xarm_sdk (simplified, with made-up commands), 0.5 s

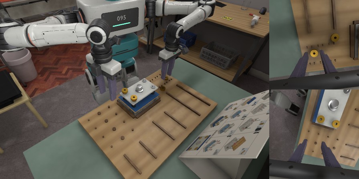R 441 -221 153, 0 0 -100, 94 34 0, 50. L 372 154 52, 0 0 -100, 21 -98 0, 42. Base. Camera 890 -369 619, -62 38 -69, 51 86 1
right.set_servo_cartesian([440.7, -220.9, 153.1, 179.9, -0.1, 110.0])
right.set_gripper_position(334)
left.set_servo_cartesian([371.9, 153.8, 52.4, -180.0, 0.0, 11.8])
left.set_gripper_position(279)
base.move(0.0, 0.0, 0.0)

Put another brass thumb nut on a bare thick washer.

right.set_servo_cartesian([440.6, -220.8, 153.1, 179.9, -0.1, 110.0])
left.set_servo_cartesian([371.8, 153.6, 38.7, -180.0, -0.1, 11.8])
left.set_gripper_position(153)
